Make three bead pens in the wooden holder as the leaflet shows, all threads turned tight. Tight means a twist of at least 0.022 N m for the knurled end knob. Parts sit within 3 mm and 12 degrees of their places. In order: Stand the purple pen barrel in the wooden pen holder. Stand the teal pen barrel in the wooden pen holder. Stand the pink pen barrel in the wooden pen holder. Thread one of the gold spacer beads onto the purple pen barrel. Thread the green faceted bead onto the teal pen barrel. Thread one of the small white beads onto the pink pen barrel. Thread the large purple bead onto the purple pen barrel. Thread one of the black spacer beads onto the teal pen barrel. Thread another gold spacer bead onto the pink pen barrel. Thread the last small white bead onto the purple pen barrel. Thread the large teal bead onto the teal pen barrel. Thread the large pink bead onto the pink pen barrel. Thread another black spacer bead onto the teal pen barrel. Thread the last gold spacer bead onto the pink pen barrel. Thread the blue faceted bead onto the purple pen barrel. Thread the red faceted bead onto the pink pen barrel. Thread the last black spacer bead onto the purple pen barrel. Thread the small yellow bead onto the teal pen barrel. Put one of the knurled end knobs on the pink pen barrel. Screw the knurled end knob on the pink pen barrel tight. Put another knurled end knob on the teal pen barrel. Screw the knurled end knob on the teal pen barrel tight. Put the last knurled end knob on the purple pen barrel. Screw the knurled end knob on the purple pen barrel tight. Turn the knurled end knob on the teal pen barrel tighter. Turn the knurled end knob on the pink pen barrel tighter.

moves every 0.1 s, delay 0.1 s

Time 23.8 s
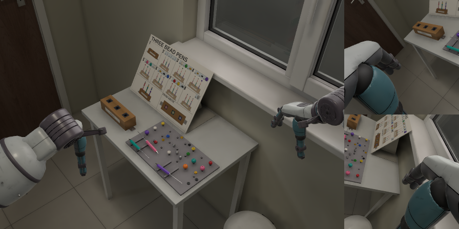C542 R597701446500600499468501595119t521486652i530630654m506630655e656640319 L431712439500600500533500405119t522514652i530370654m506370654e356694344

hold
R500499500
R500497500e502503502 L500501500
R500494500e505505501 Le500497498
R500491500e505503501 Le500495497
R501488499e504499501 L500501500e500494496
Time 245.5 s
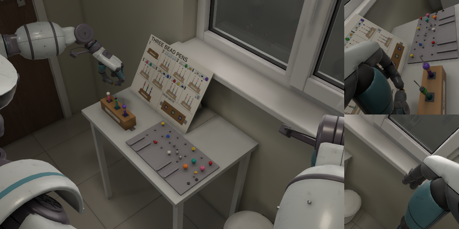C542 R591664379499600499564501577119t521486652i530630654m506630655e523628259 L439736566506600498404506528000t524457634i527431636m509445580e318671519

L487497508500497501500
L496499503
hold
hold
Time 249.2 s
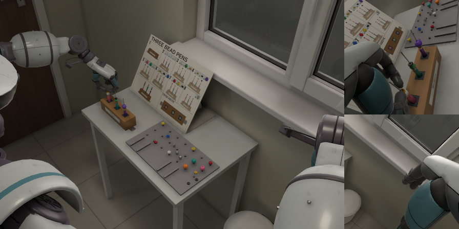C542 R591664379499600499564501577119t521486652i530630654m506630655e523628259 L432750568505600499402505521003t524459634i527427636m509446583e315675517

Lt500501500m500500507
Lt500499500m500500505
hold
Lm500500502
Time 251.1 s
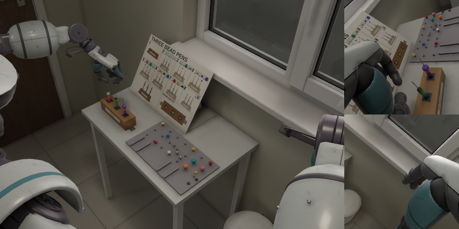C542 R591664379499600499564501577119t521486652i530630654m506630655e523628259 L438733562505600498402505521006t524461633i526423635m509446593e314669518

Lt502538520i496460518
Lt500544513i497459510
Lt500533504i499469500
Lt497518499
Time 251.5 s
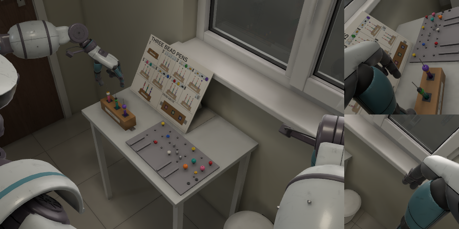C542 R591664379499600499564501577119t521486652i530630654m506630655e523628259 L438733562505600498402505521059t525495654i522384655m509446593e314669518

Lt497507499
Lt497504499i500499500
L501500498t499495501i500502501
L505498490500497500500t500491501i500505502
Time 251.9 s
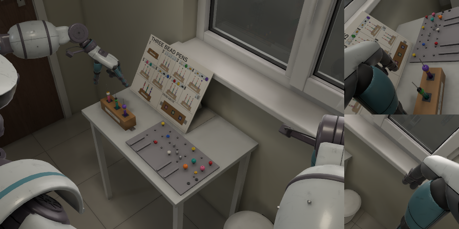C542 R591664379499600499564501577119t521486652i530630654m506630655e523628259 L438733562505600498402505521084t522513652i521370653m509446593e314669518

L509496479500494500500t500488501i500507502
L515494465500490500500t500488500i500510501
L519493455500487500500t500489500i500510500e492491498
L523494450500486500500t500490500i500508499e494490499
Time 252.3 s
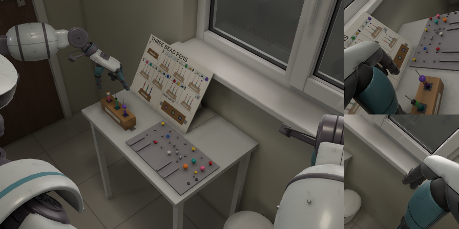C542 R591664379499600499564501577119t521486652i530630654m506630655e523628259 L442732552505600499401505511064t522498653i521382656m509446593e311668517

L526496452500485500500t500490500i500508499
L529503454500485500500t500489500i500509500
L533509457500485500500t500490500i500510500
L536516461500485500500t500491500i500511500
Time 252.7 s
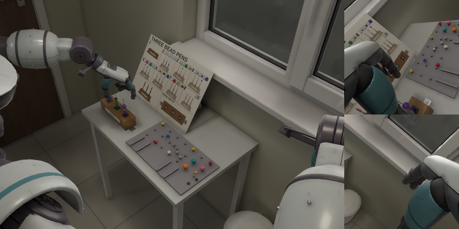C542 R591664379499600499564501577119t521486652i530630654m506630655e523628259 L453731533504600500401504489046t522486653i521393655m509446593e312666518

L538520465500485500500t500491500i500511500e535514510
L539524468500485500500t499492500i500511500
L539524470500485500500t500492500i501511500
L539526471501485500500t500491500i501511500
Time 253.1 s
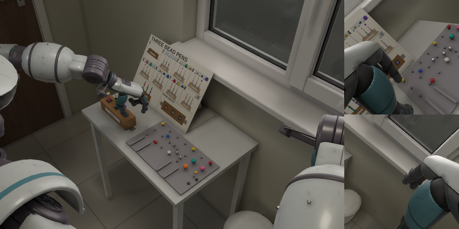C542 R591664379499600499564502577119t521486652i530630654m506630655e523629259 L469740519504600501405504469029t521476653i521406655m509446593e326671522

L539527472501485500500t500490500i501511500
L540527472501486500500t500499500i500503500e552528500
L540527472501486500500t501495499i501506499m500500497e555528497
L540526472501486500500t500499500i500502500m500499500e556529493
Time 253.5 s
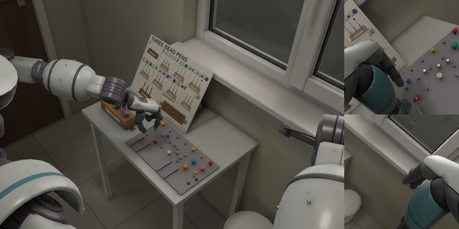C542 R591664379499600499564502577119t521486652i530630654m506630655e523629259 L484750507504600502413504450017t521468654i523416655m509446593e345683523

L537527472500486501500t500499500i500501500e554530490
L531521478501488501500t500496499i500503499m500500499e545523490
L522516483501491501500t499500500i500499500m500500501
L512508492501495500500t500496499i500503500m500501500
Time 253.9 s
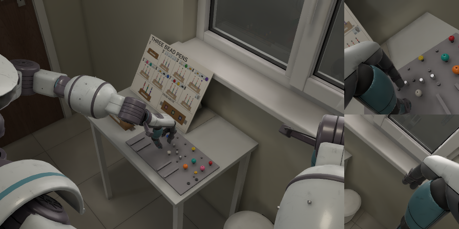C542 R591664379499600499564502577119t521486652i530630654m506630655e523629259 L498759497503600502424503436012t522465653i523420654m509445592e366694519

Lt501494499i501506499m500500497
Lt500500501i500499500m500500501
Lt500502501i500498501
hold
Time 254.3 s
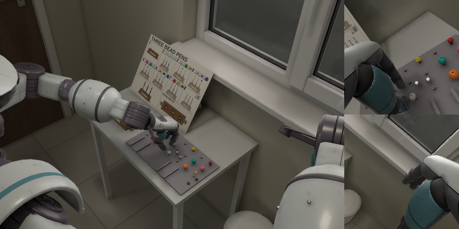C542 R591664379499600499564501577119t521486652i530630654m506630655e523628259 L500761496503600503425504433008t522462653i524422654m509446591e371697518

hold
L502506498
L504512496
L504516496
